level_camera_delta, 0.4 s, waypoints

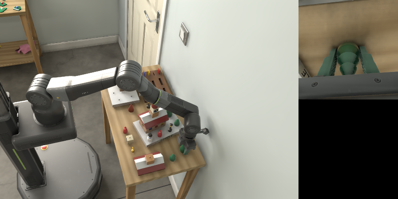R 274 1261 721, 0 100 0, 30 0 -96, 41. Base. Camera 1273, 6 77 64, 100 -7 0

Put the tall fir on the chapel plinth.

R499470503500500500491 B500500500
